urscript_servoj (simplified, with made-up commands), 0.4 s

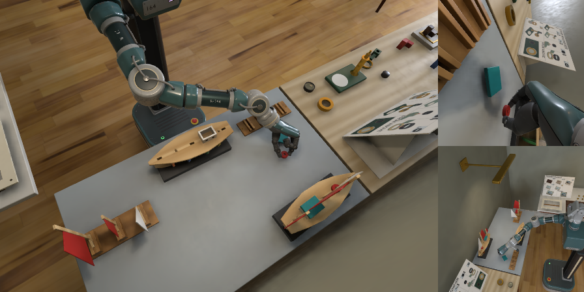R joints 70 5 -86 62 33 -41 -4, 714 139 35, 60 -24 -77, 38 93 0, 10, tips 15 28 124, 15 64 126, 7 43 68, -10 41 60, -22 40 55. Torso joints 636. Base. Camera 874 -294 825, -34 29 -89, 55 83 6
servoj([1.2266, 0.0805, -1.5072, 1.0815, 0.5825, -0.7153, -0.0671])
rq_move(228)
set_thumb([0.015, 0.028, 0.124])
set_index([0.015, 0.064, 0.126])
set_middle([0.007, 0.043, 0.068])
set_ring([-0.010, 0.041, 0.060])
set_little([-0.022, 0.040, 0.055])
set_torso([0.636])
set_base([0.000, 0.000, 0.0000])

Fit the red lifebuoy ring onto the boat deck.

servoj([1.2440, 0.3875, -1.5032, 1.5131, 0.5570, -0.8381, 0.0181])
rq_move(255)
set_thumb([0.016, 0.035, 0.123])
set_index([0.016, 0.058, 0.124])
set_little([-0.021, 0.040, 0.055])
set_base([0.000, 0.000, -0.0001])
